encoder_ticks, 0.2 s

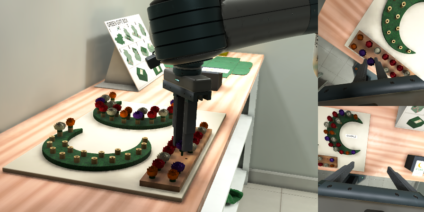R joints 110 56 -104 119 -79 87 -119, 516 -300 1103, 0 0 -100, 0 -100 0, 128. L joints 82 57 -98 139 -105 84 -50, 403 252 940, 0 0 -100, 73 -68 0, 27. Torso joints 772. Base. Camera 178 1230 1317, 27 -92 -28, -96 -29 4
3304,2689,865,3400,1152,3043,694,128,2977,2695,934,3630,857,2999,1481,27,772,0,0,2048

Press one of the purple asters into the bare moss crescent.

3304,2689,865,3399,1152,3044,692,128,3028,2675,949,3568,926,3007,1447,0,771,0,0,2048
